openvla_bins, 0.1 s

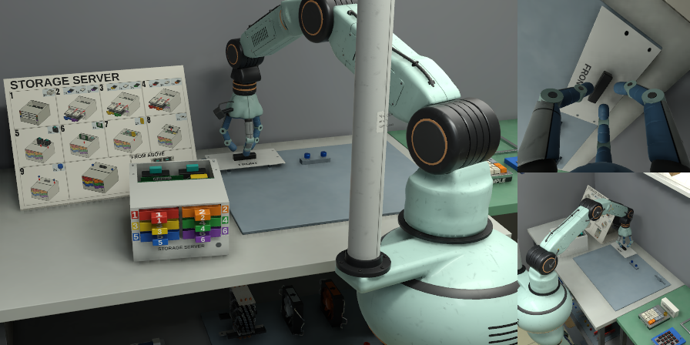R -39 -66 1812, -2 91 42, -29 -41 87, 36, tips 0 -26 146, 22 13 147, -22 13 146. Base. Camera 763, 2 -90 -43

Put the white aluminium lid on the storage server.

128 131 129 128 128 128 63 128 128 128 128 128 128 128 128 128 128 128 128
